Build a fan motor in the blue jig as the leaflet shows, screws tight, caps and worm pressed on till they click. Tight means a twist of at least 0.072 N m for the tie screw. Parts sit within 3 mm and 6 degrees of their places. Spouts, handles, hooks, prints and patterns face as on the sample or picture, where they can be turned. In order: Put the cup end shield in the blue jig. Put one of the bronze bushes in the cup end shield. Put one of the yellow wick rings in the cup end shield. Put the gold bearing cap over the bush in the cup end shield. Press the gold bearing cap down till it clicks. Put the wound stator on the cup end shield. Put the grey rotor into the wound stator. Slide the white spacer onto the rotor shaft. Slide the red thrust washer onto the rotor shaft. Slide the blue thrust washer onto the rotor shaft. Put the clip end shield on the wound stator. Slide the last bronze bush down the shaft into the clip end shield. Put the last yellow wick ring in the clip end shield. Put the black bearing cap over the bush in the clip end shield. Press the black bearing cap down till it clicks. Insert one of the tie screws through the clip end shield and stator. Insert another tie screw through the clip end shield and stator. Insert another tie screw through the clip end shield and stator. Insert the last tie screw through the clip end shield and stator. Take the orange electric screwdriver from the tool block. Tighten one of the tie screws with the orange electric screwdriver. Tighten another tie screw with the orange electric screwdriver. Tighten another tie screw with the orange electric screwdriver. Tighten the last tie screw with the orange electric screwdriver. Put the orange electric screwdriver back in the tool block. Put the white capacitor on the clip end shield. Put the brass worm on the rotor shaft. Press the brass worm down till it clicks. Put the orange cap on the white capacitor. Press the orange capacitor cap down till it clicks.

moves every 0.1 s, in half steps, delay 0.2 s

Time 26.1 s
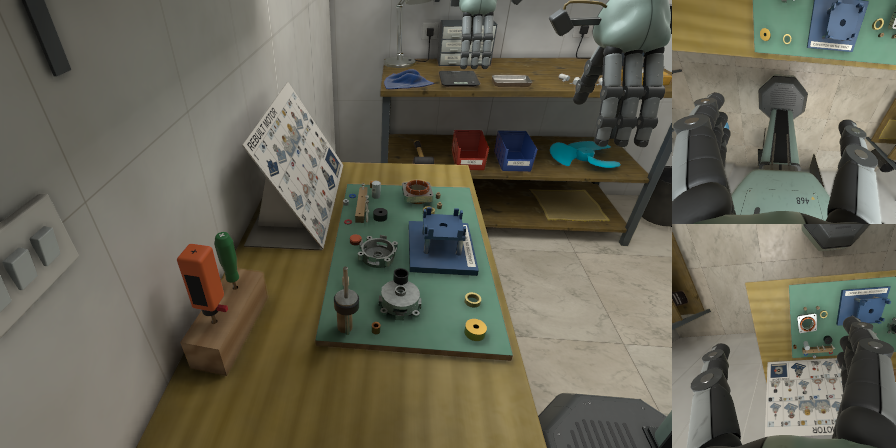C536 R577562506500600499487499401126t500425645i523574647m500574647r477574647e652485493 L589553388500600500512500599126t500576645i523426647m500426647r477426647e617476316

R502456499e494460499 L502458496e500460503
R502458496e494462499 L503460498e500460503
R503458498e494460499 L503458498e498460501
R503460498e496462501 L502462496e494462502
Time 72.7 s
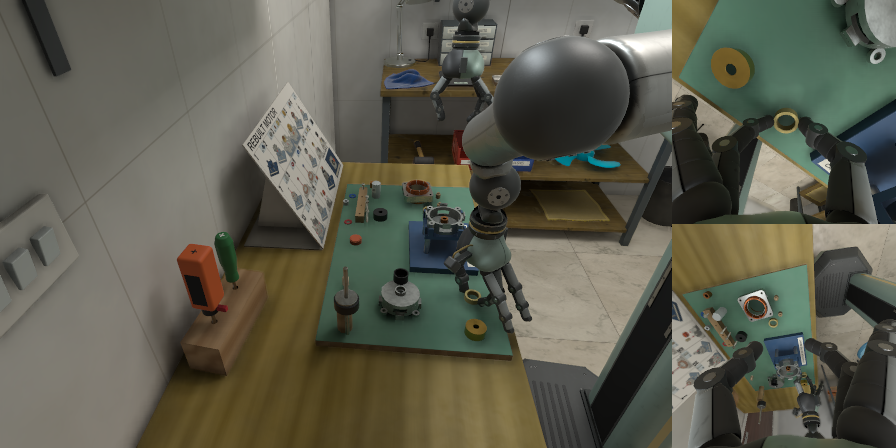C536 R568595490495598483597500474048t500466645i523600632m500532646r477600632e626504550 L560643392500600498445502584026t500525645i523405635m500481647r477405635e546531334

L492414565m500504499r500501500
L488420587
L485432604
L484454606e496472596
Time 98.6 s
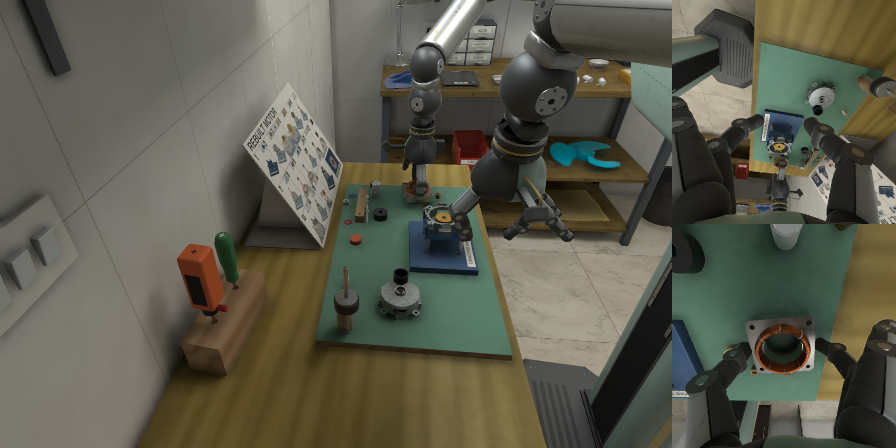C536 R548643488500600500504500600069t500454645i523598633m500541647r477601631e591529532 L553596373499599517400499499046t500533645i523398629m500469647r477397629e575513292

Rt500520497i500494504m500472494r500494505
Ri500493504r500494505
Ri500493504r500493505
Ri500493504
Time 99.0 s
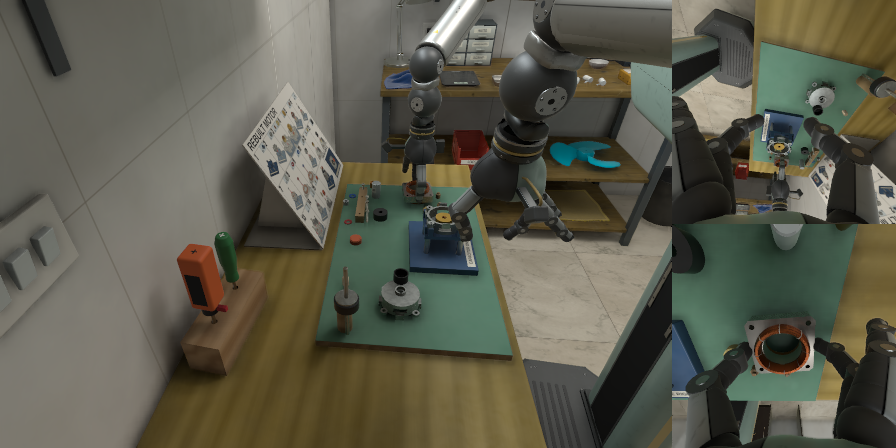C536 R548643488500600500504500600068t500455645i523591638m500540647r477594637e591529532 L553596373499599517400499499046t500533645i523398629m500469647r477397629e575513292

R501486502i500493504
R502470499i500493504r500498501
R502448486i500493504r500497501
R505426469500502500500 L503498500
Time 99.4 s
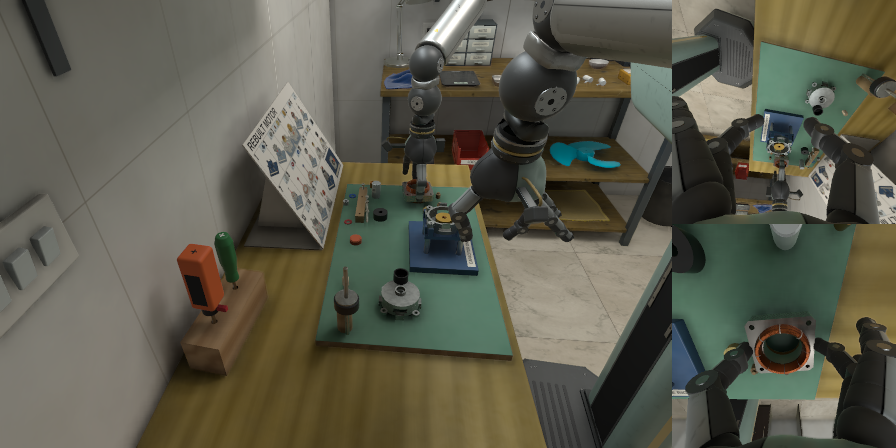C536 R548641488500600500504500600068t500455645i523583643m500540647r477588640e591528532 L553596373499599517400499499046t500533645i523398629m500469647r477397629e575513292

R507414441500504500500r500496502
R509416415500506500500r500494503
R508426401500506500500
R508438394500506500500e458470437
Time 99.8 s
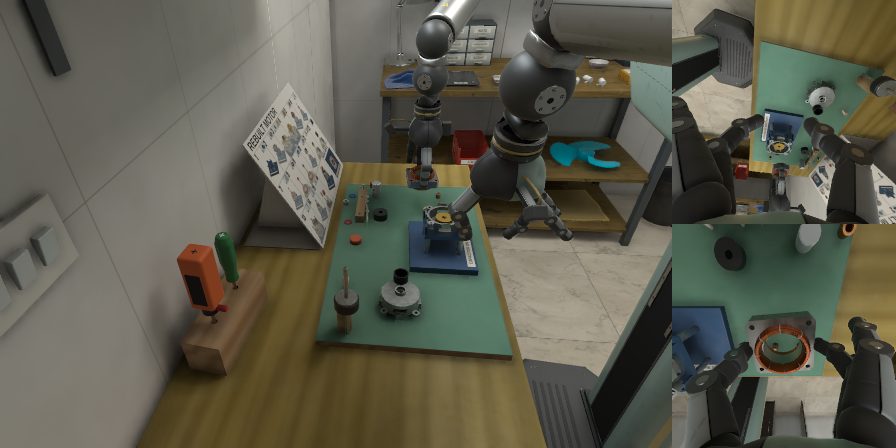C536 R549624476500600500507500600068t500455645i523578645m500540647r477584642e589519529 L553596373499599517400499499046t500533645i523398629m500469647r477397629e575512292

R511452387500506500500r500496502e454474425
R511462384500506500500e454468410
R512474389500506500500e458468405
R511490401e464484415
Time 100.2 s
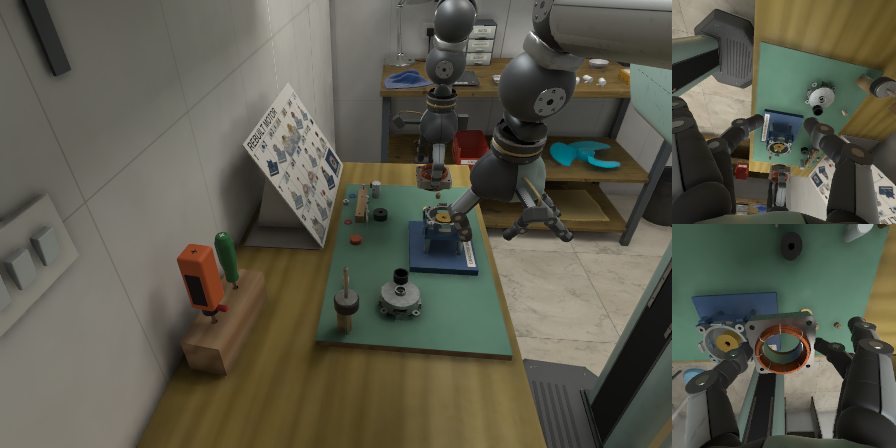C536 R551613451500600500511500599067t500455645i523578645m500541647r477579645e580513512 L553596373499599517400499499046t500533645i523398629m500469647r477397629e575513292

R508508428500502500500e473504438
R505522455498502501500e481518459
R505522482
R503516498
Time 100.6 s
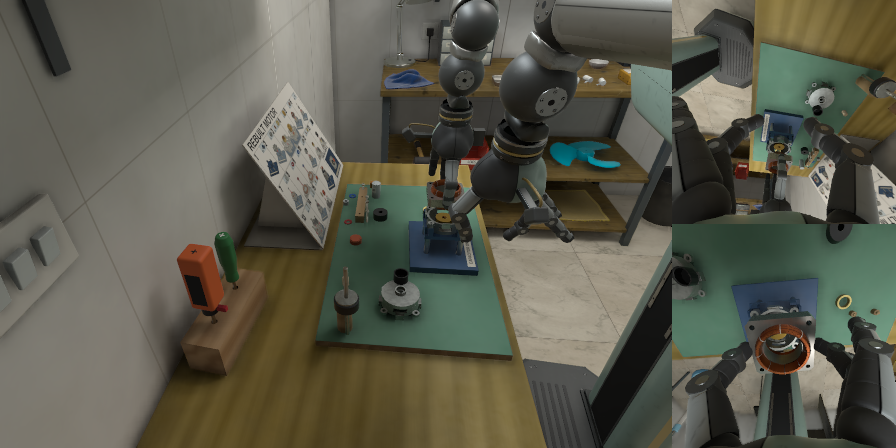C536 R553615434500600501514499599068t500455645i523578645m500540647r477578645e573512498 L553596372499599517400499499046t500533645i523398629m500469647r477397629e575513292

R502506503
hold
hold
hold
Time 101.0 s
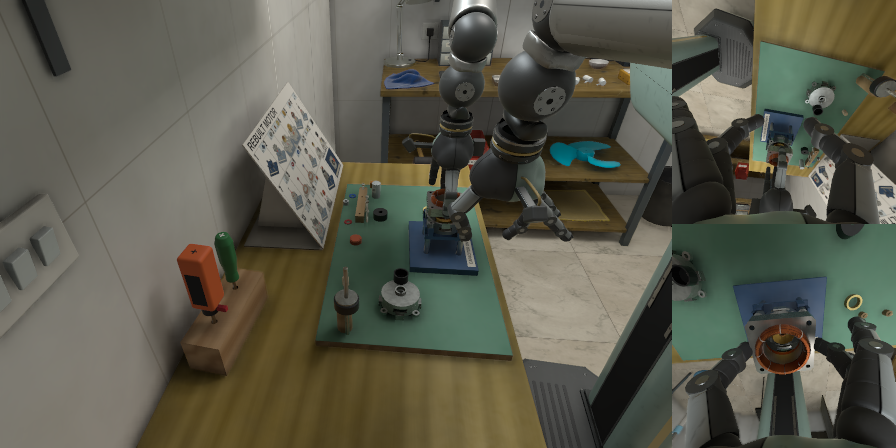C536 R553618433500600500514500599068t500455645i523578645m500540647r477578645e573514497 L553596373499599517400499499046t500533645i523398629m500469647r477397629e575513292

hold
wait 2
L504498502
hold
R503502500502500499500
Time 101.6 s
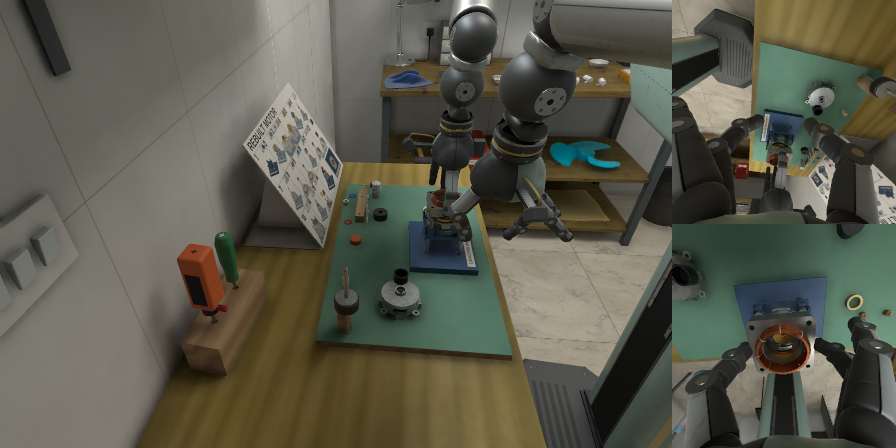C536 R553618433500600500514500599068t500455645i523578645m500540647r477578645e573514497 L553596373499599517400499499046t500533645i523398629m500469647r477397629e575513292

R503508500502500496500
R503510500
R503506500
R504504502
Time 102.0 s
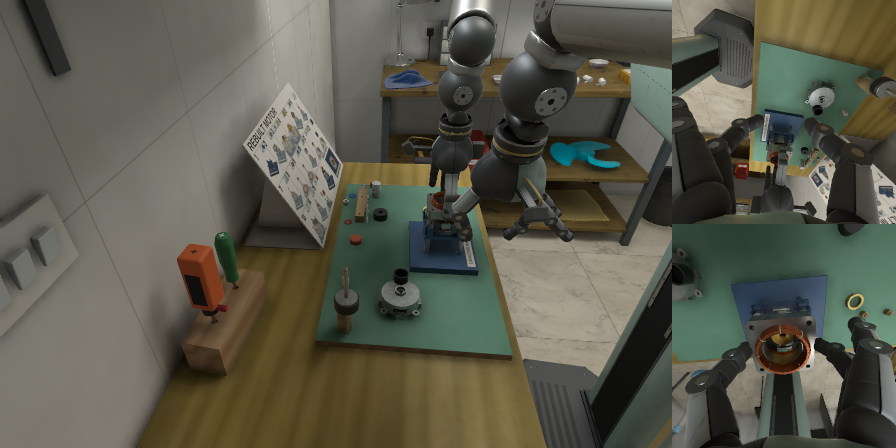C536 R553620433502600501514499599068t500455645i523578645m500540647r477578645e572516496 L553596373499599517400499499046t500533645i523398629m500469647r477397629e575513292

R502504503
R502506503
R503506500
hold
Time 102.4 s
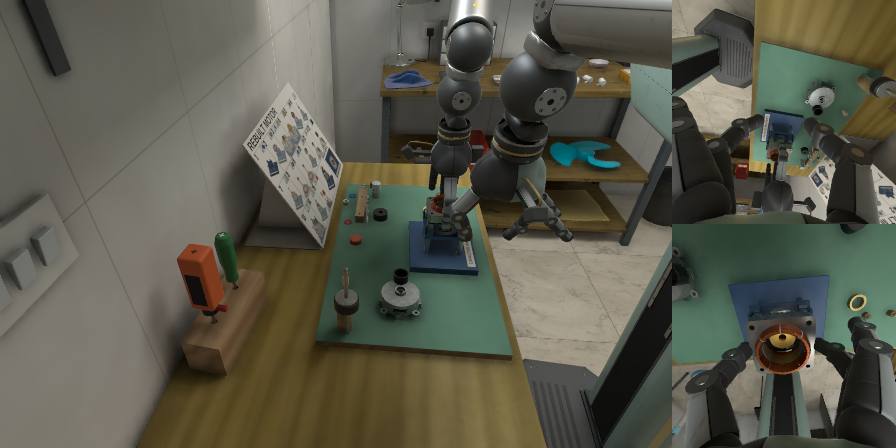C536 R553622433502600501514499599068t500455645i523578645m500540647r477578645e572517495 L553596373499599517400499499046t500533645i523398629m500469647r477397629e575513292

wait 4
R504500502t500509499m500485498
Rt500501500m500499500
Rt500499500m500501500
hold
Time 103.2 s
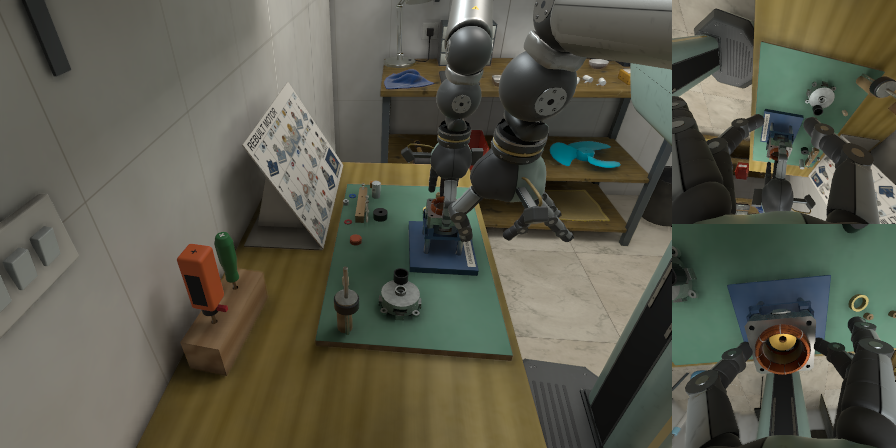C536 R553623433501600501514499599070t500454645i523578645m500542647r477578645e572517495 L553596373499599517400499499046t500533645i523398629m500469647r477397629e575513292

Rt500499500m500501500
hold
R501494502t500498501m500502500
R501486502t500498501
R503476500
R504464502t500496500i500511494m500504500r500511494
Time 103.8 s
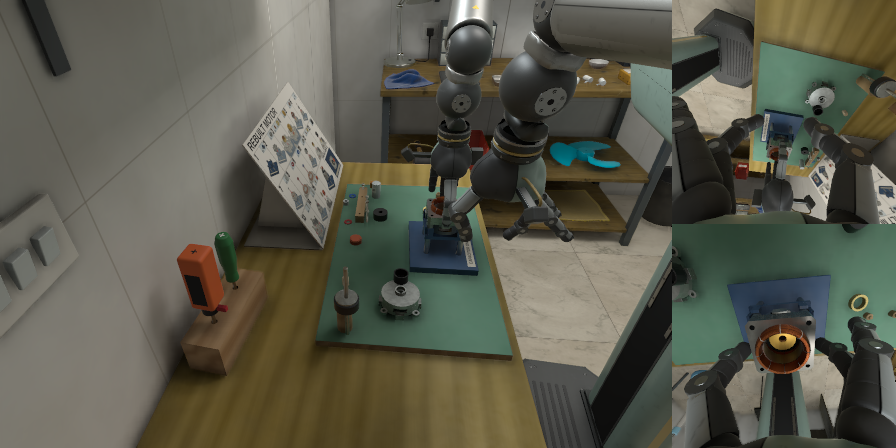C536 R553622433502600501514499599075t500451646i523578645m500544647r477578645e572517495 L553596373499599517400499499046t500533645i523398629m500469647r477397629e575513292

R502462503t500495499i500514492m500507500r500515491
R503474500t500495499i500514492r500516491
R503484500i500513491r500515490
Ri500511491r500511492
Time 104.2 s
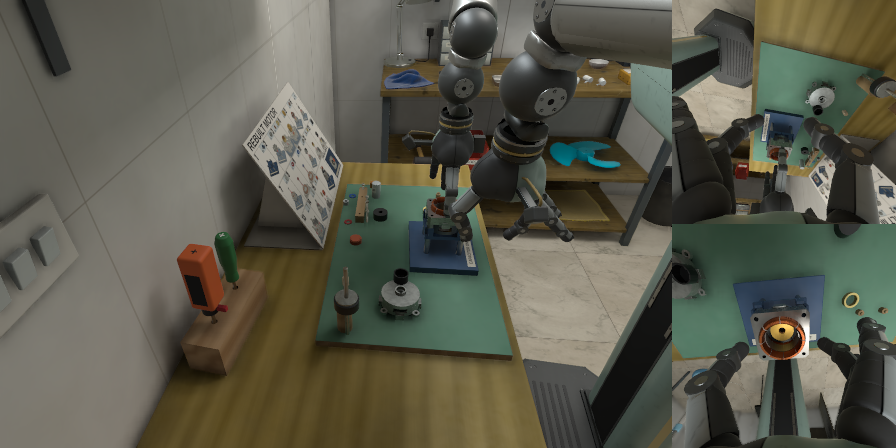C536 R553615433501600501514499599084t500447645i523590639m500549647r477591638e573513496 L553596373499599517400499499046t500533645i523398629m500469647r477397629e575513292

R501498502t500500499i500509493
Rt500502500r500504497
hold
Ri500501499
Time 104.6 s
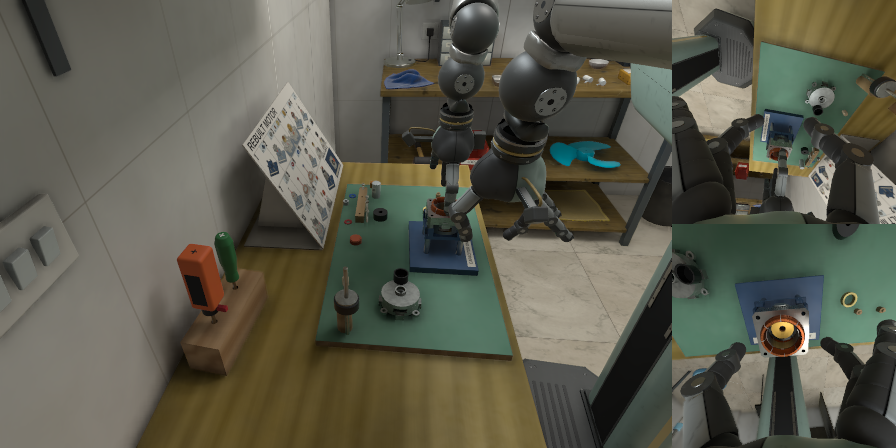C536 R553614433502600501514499599087t500446645i523602630m500551647r477601630e573512496 L553596373499599517400499499046t500533645i523398629m500469647r477397629e575513292

Rr500502498
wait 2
R505484507500506500500t500503500m500497500r500502498 L490492502500496500500t500497500m500503500
R508468519500516500500t500507500m500493500 L472488502500490500500t500493500m500507500
R514456544500534497500t500510500m500490500e522472541 L442492502499476498500t500490500m500510500
R518452568498550494500t500510500m500489500e537458562 L415500504499462498500t500497499m500505499
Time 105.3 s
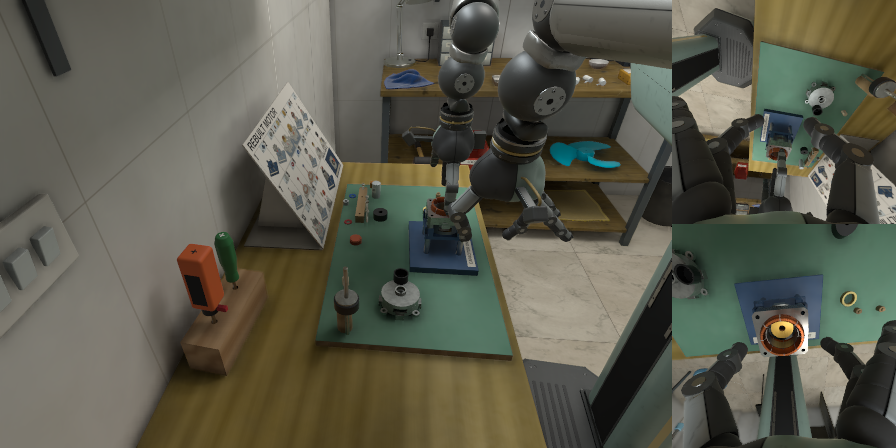C536 R553612434502600501517499598084t500448645i523603629m500550647r477601631e574511499 L551595373499598517400500497044t500532645i523398629m500470647r477397629e575512293

R521458575495560493500t500508500m500488500e545466574 L399506505497450500500t500487496i500502502m500520493r500504503
R523466574495566493500t500506500m500489500 L395510503497440500500t500498500i500500499m500502500r500500499
R522474570497568495500t500505500m500495500 L396514502499436498500t500497501m500501502r500499499
R520478567495566496500t500507500m500496500 L401516501502438499500t500498500i500499499m500501501r500498499
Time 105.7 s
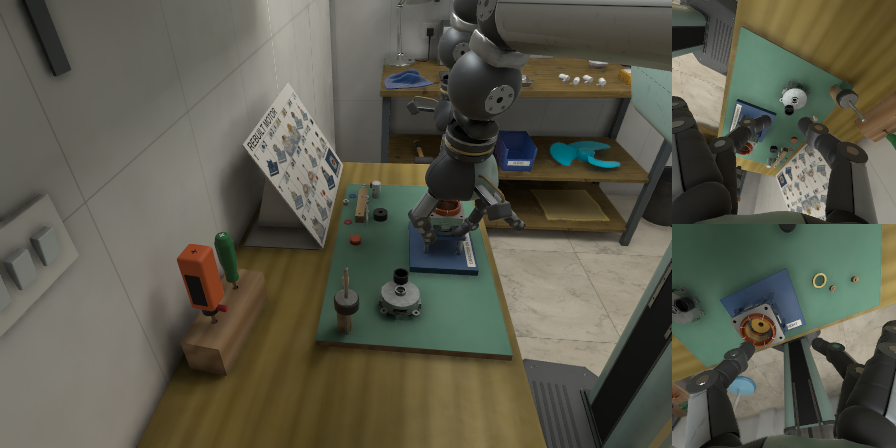C536 R557603448505600498554499584061t500458645i523603629m500537647r477600631e584504515 L531596373495599515406501465020t500522643i523398630m500484644r477399631e568512300

R520478567495568496500t500505500 L405518501500444500500t500486495i500501500m500521491r500502502e461504549
R521480568495568496500t500505500 L415520501500456500500t500499501i500497497m500499501r500500501e462506551
R522482570493568497500t500501500 L433518503500470500500i500496496e470510541
R524484572493568497500t500505499i500498502m500491498r500501499 L455518502501482502500i500496496m500487505e479510529
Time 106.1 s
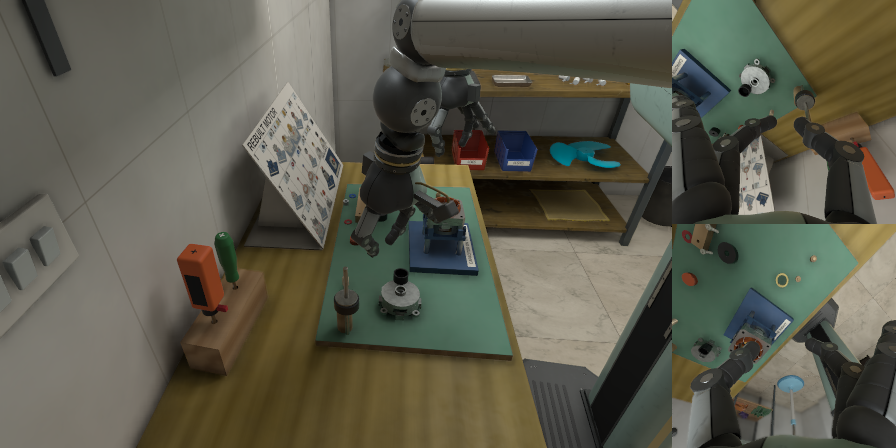C536 R561598463505599491589499546051t500463645i523603629m500532647r477600631e596506532 L509600373492599512430503428006t500516642i523402633m500493642r477399630e560513309

R526486575494564499500t500502500i500499500m500499500r500502498e584498560 L477516502500490503500
R526488579496560501500t500504499m500496499e590498554 L492516499
R523490567496546501500t500501500i500501499m500504501r500504497e576512545 Lt500501500
R518498553497532500500e554520531
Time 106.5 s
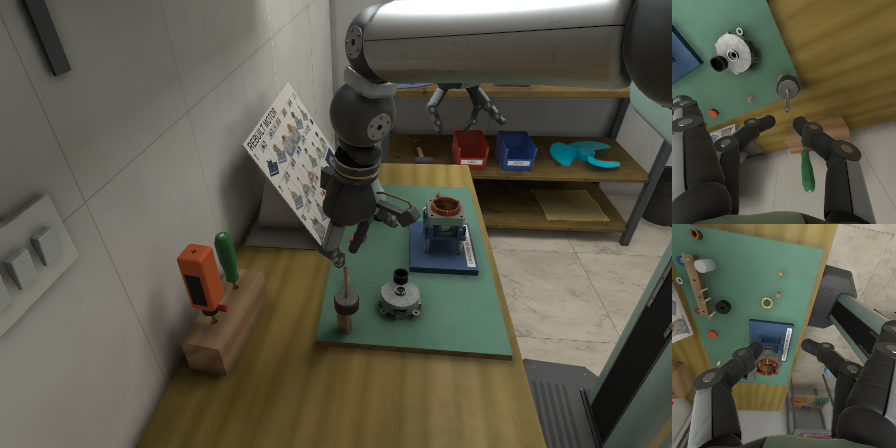C536 R565595480500599485600500496043t500466645i523601630m500528646r477600632e616508547 L500604373490599511440503420021t500520645i523403634m500481647r477398630e557515313

R511504536498520501500e533514516 L502500499
R505506518500508500500r500501499 Li500496497
R503504508500504500500
hold
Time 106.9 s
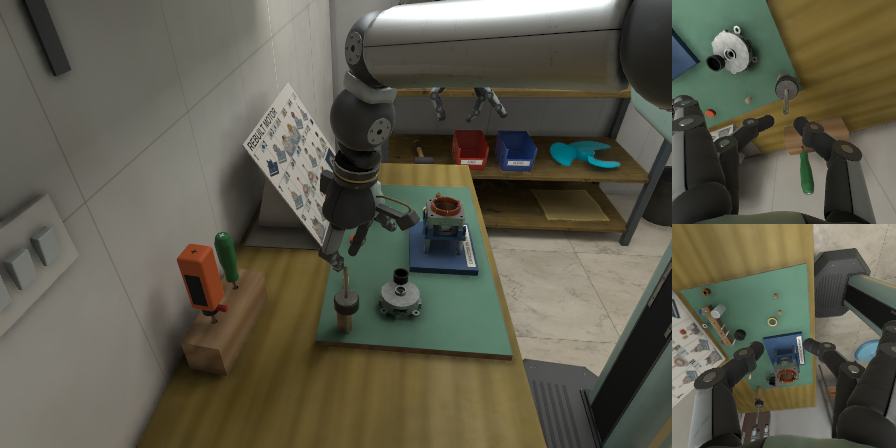C536 R568595490496598483597500475046t500467645i523603629m500531647r477603629e625511552 L500605373490599511440503420022t500521645i523403634m500481647r477398629e557515313

Li500496496
hold
L503500500i500496497
L503508500
L503520500
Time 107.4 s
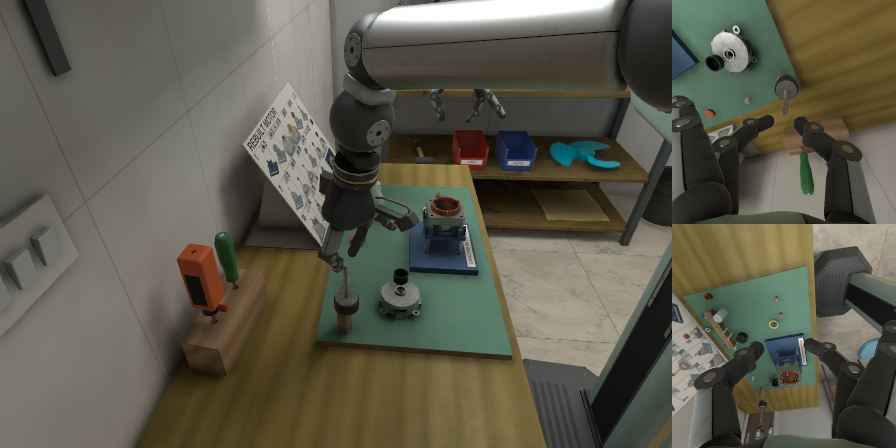C536 R568595491496598483596500474046t500467645i523603629m500531647r477603629e625511552 L500605373490599511440503420022t500521645i523401632m500481647r477398629e557515313

L502530499
L502536499
L502538499
L503536500
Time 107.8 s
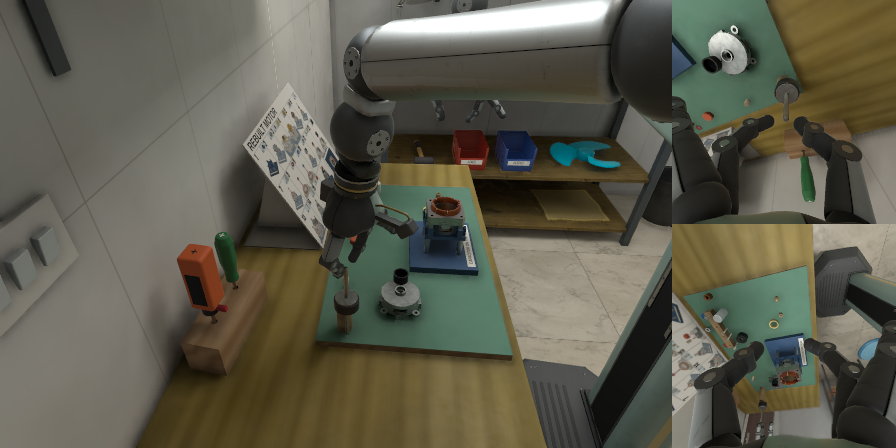C536 R568595491496598483596500474046t500467645i523603629m500531647r477603629e625511552 L500610373490599511440503420022t500521645i523397629m500481647r477398629e556518314

L504534499
L502532499
L502522499
L503514498
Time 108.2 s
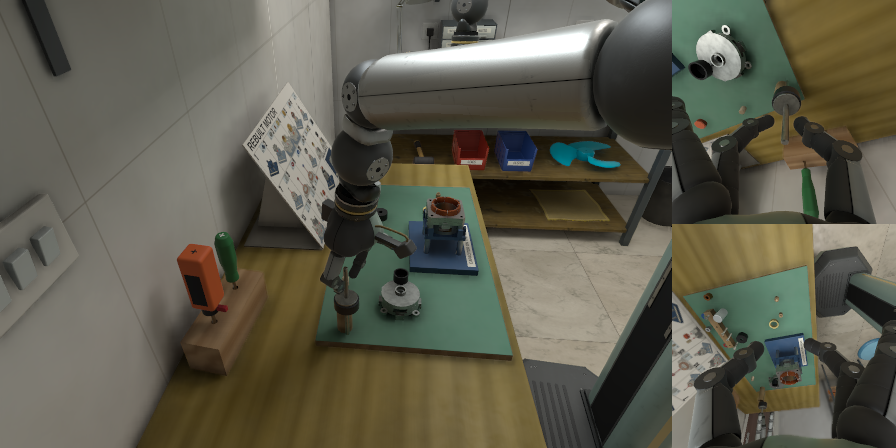C536 R568595491496598483596500474046t500467645i523603629m500531647r477603629e625511552 L500619373490599511440503420022t500521645i523397629m500481647r477398629e555522315

hold
L503500500
L503498500
hold
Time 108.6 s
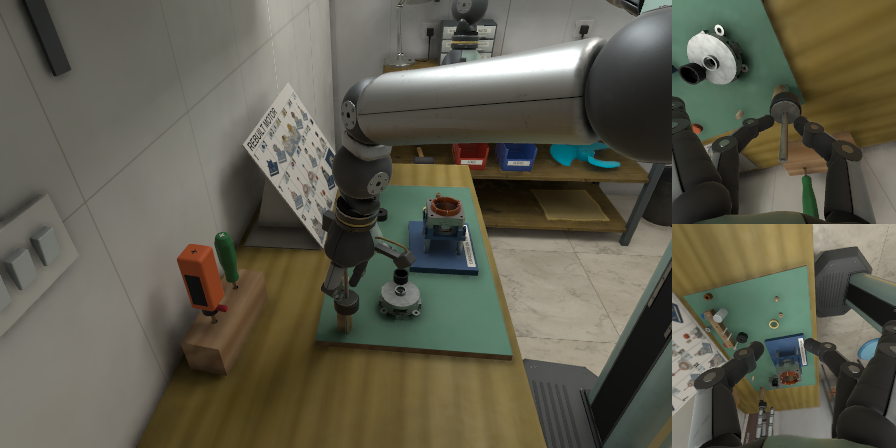C536 R568595491496598483596500474046t500467645i523603629m500531647r477603629e625511552 L500622373490599511440503420022t500521645i523397629m500481647r477398629e555523315

hold
Lt500496500m500504500
Lt500495500m500505500
Lt500495500m500505500
Lt500495500m500505500
Lt500495500m500505500
